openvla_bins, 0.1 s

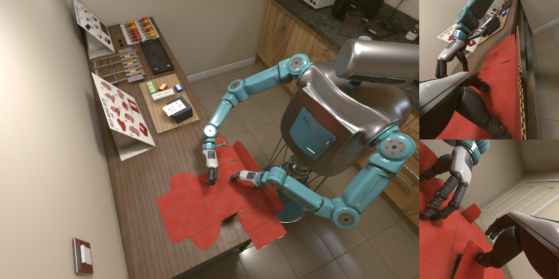R 4 188 1027, -13 93 34, 17 36 -92, 44, tips 15 18 124, 21 76 125, 4 77 125. L 172 214 1064, -3 55 83, 91 35 -21, 96, tips 15 13 123, 21 -106 124, 4 -106 125. Base. Camera 1897, -1 -56 -83

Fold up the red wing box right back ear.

125 118 126 140 128 121 115 128 128 128 128 128 128 128 128 128 128 128 128 128 128 128 237 128 128 128 128 128 128 128 128 128 128 128 128
